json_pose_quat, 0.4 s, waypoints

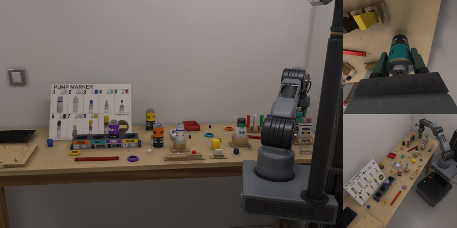R -100 -585 119, 0 0 -100, -95 -32 0, 51. Base. Camera 216 1283 647, 19 -94 -29, -98 -20 1
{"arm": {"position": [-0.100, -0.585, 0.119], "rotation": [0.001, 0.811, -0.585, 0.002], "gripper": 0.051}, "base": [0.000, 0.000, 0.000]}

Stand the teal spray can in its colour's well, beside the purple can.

{"arm": {"position": [-0.033, -0.562, 0.172], "gripper": 0.042}}
